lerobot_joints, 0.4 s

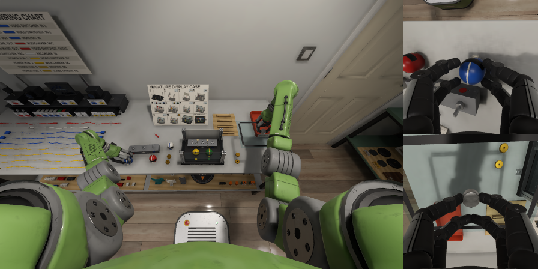R joints 17 12 62 36 57 -143 -50, 568 -345 223, 0 0 -100, 0 100 0, 20, tips 18 -17 145, 18 19 146, -18 5 141, -18 -4 141. L joints 43 26 27 29 155 118 7, 466 473 35, 0 -34 -94, 0 94 -34, 34, tips 19 25 146, 18 -24 146, -18 -25 146, -18 26 146. Torso joints 789. Base. Head 0 55. Camera 107 1 825, 57 0 -82, 0 -100 0
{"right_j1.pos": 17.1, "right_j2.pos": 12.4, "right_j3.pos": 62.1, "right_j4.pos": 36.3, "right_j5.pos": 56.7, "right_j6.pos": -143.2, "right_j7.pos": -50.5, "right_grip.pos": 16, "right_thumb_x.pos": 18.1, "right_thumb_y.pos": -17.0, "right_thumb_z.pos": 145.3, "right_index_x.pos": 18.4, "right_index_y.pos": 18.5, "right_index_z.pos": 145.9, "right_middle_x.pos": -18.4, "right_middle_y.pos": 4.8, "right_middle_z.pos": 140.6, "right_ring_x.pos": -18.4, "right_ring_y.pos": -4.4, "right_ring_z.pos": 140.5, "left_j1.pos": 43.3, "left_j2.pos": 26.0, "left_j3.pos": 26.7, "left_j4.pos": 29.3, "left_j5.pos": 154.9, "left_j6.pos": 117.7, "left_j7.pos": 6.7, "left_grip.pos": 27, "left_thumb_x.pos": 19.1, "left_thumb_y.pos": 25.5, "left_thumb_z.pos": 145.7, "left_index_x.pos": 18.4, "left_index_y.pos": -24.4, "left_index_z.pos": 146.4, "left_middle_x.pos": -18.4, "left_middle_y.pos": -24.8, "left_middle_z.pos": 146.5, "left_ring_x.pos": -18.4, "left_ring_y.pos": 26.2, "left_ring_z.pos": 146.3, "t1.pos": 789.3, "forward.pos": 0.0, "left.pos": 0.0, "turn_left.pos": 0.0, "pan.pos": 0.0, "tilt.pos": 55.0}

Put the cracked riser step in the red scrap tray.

{"right_j1.pos": 17.1, "right_j2.pos": 12.4, "right_j3.pos": 62.3, "right_j4.pos": 36.1, "right_j5.pos": 56.8, "right_j6.pos": -143.4, "right_j7.pos": -50.3, "right_grip.pos": 4, "right_thumb_x.pos": 18.1, "right_thumb_y.pos": 17.5, "right_thumb_z.pos": 124.3, "right_index_x.pos": 19.4, "right_index_y.pos": -31.4, "right_index_z.pos": 108.9, "right_middle_x.pos": -18.4, "right_middle_y.pos": -27.7, "right_middle_z.pos": 116.5, "right_ring_x.pos": -18.4, "right_ring_y.pos": 28.2, "right_ring_z.pos": 116.4, "left_j1.pos": 40.3, "left_j2.pos": 12.6, "left_j3.pos": 51.5, "left_j4.pos": 33.0, "left_j5.pos": 141.3, "left_j6.pos": 140.1, "left_j7.pos": -10.5, "left_grip.pos": 66, "left_thumb_x.pos": 18.1, "left_thumb_y.pos": 50.4, "left_thumb_z.pos": 146.0, "left_index_x.pos": 18.4, "left_index_y.pos": -50.3, "left_index_z.pos": 146.6, "left_middle_x.pos": -18.4, "left_middle_y.pos": -50.7, "left_middle_z.pos": 146.6, "left_ring_x.pos": -18.4, "left_ring_y.pos": 50.7, "left_ring_z.pos": 146.5, "t1.pos": 789.4, "forward.pos": 0.0, "left.pos": 0.0, "turn_left.pos": 0.0, "pan.pos": -0.2, "tilt.pos": 55.0}
